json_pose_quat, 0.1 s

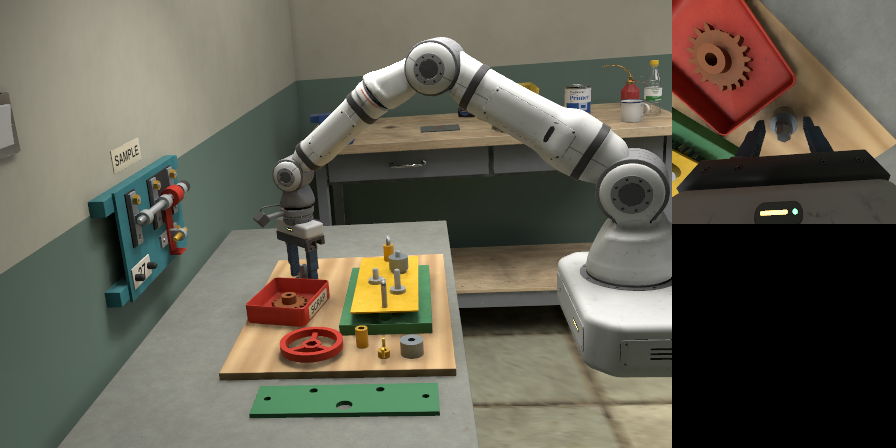R 685 -174 50, -1 0 -100, 72 -69 0, 54. Base. Camera 389 1242 589, 15 -95 -29, -99 -13 -8
{"arm": {"position": [0.685, -0.174, 0.050], "rotation": [0.000, 0.919, 0.394, -0.003], "gripper": 0.054}, "base": [0.000, 0.000, 0.000]}

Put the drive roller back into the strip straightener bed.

{"arm": {"position": [0.685, -0.174, 0.037]}}
